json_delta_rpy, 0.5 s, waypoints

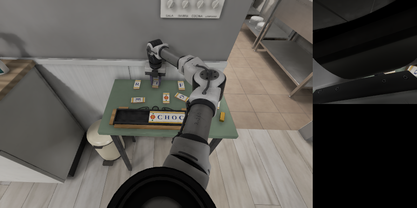R 887 64 21, 0 0 -100, -4 -100 0, 34. Camera 247 7 594, 64 5 -77, 8 -100 0

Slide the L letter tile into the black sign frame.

{"arm": {"position": {"x": -39.0, "y": -44.9, "z": 35.4}, "rotation": {"roll": 0.4, "pitch": -0.1, "yaw": -31.1}, "grip": 0.21}}
